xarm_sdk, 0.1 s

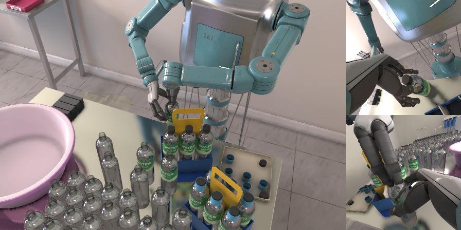R 366 -66 151, -9 82 -57, 99 11 0, 77, tips 16 2 125, 21 94 126, 4 94 125. L 366 -60 221, 0 0 -100, 78 63 0, 41, tips 15 -18 124, 21 -74 126, 4 -74 126. Base. Camera 1123 385 1003, -61 -36 -71, -52 85 2
right.set_servo_cartesian([366.4, -66.1, 151.4, -180.0, -55.4, 96.5])
right.set_gripper_position(684)
right.move_thumb(15.7, 1.5, 124.7)
right.move_index(20.8, 93.8, 125.6)
right.move_middle(4.2, 93.6, 125.4)
left.set_servo_cartesian([366.2, -60.3, 220.9, -179.9, 0.1, 129.0])
left.set_gripper_position(360)
left.move_thumb(15.4, -18.3, 124.2)
left.move_index(20.6, -74.1, 125.5)
left.move_middle(3.7, -73.9, 125.6)
base.move(0.0, 0.0, 0.0)

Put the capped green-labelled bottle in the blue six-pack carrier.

right.set_servo_cartesian([366.5, -66.4, 151.4, -180.0, -55.3, 96.5])
right.set_gripper_position(682)
right.move_thumb(15.6, 0.5, 124.6)
right.move_index(20.8, 92.5, 125.6)
right.move_middle(4.2, 93.0, 125.5)
left.set_servo_cartesian([366.2, -60.2, 221.1, -179.9, 0.1, 129.5])
left.set_gripper_position(354)
left.move_thumb(15.1, -18.5, 124.3)
left.move_index(20.6, -73.9, 125.5)
left.move_middle(3.8, -74.1, 125.5)
base.move(0.0, 0.1, 0.0)
